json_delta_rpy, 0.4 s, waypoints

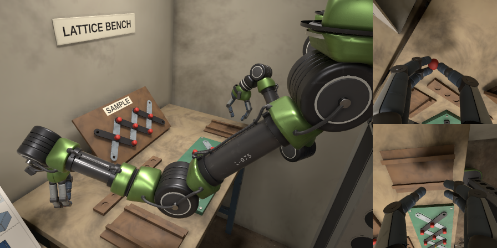R 374 -375 96, -1 0 -100, -100 -1 1, 35, tips 0 -26 145, 12 25 146, -12 26 147. L 668 372 45, -5 6 -100, 56 -83 -7, 9, tips 0 13 144, 12 -15 147, -12 -11 146. Base. Camera 119 702 613, 39 -79 -47, -88 -46 5

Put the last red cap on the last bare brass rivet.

{"right": {"position": {"x": 0.0, "y": -0.3, "z": -0.2}, "rotation": {"roll": 0.1, "pitch": 0.0, "yaw": 0.0}, "thumb": {"thumb_x": 0.0, "thumb_y": 0.5, "thumb_z": 0.1}, "index": {"index_x": 0.0, "index_y": -0.7, "index_z": 0.2}, "middle": {"middle_x": 0.0, "middle_y": -0.1, "middle_z": 0.0}}, "left": {"position": {"x": -106.1, "y": -118.4, "z": 8.0}, "rotation": {"roll": 0.2, "pitch": 0.1, "yaw": 0.9}, "grip": 0.00, "thumb": {"thumb_x": 0.0, "thumb_y": -13.9, "thumb_z": -5.9}, "index": {"index_x": 0.0, "index_y": 15.0, "index_z": -6.0}, "middle": {"middle_x": 0.0, "middle_y": 9.5, "middle_z": -4.1}}, "base": {"forward": 0.0, "left": -0.1, "turn_left": 0.0}}
